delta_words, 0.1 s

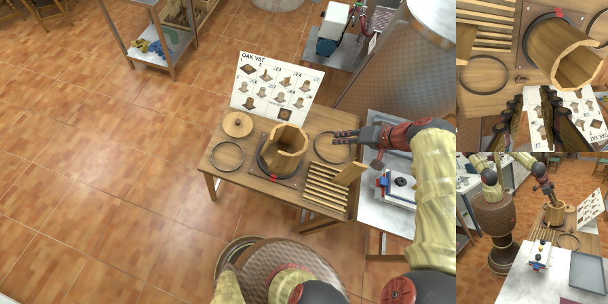R 409 652 370, -18 87 46, -96 -26 13, 27. Base. Camera 1760, 0 90 44, 100 0 0

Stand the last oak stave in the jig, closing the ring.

R right 13 near 4 tipnear 1 ccw 9 tipright 4 B500500500
